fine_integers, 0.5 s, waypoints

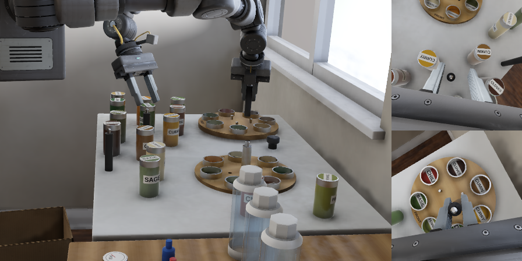R 694 -6 106, 20 39 -90, 88 -47 0, 18. L 354 -91 133, 23 -52 -82, -92 -40 0, 44. Camera -64 -1497 514, 35 89 -30, 93 -36 5
69411,-609,10596,-24434,-14732,-5553,1771,35424,-9111,13322,22757,-14913,7109,4440

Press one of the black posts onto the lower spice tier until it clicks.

71108,468,10174,-25160,-13757,-5748,0,35415,-9128,13323,22753,-14913,7109,4440
